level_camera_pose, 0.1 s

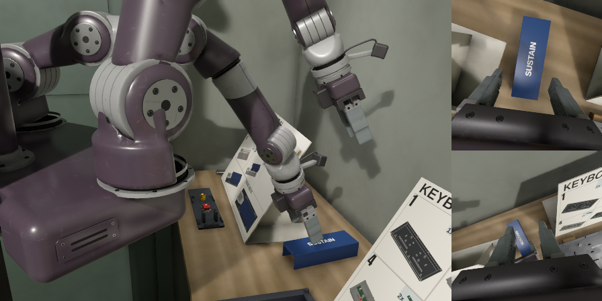R 261 197 696, 48 88 1, 3 -1 -100, 40. L 187 433 746, 37 91 17, 32 5 -95, 80. Base. Camera 522, 0 32 95, 100 -1 0
R565549424548588501503499400040 L547608437537591517532505405080 B500500500

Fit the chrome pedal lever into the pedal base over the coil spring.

L557608439545588516533501406080
